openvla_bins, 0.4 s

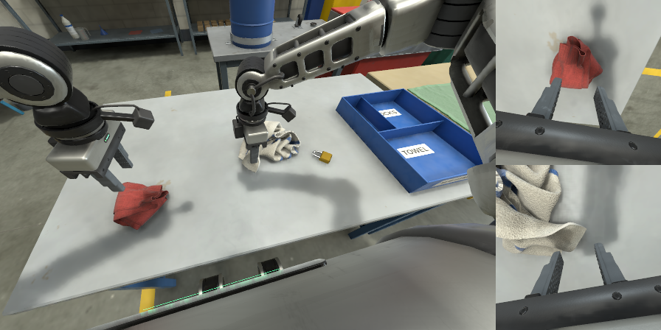R 10 -37 479, 1 59 81, 22 78 -58, 46. L -263 20 344, -14 59 79, 12 80 -58, 47. Base. Head -14 54. Camera 452, 0 -59 -81

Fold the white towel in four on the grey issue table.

123 129 130 129 129 130 106 124 123 119 131 146 113 102 128 128 128 128 128
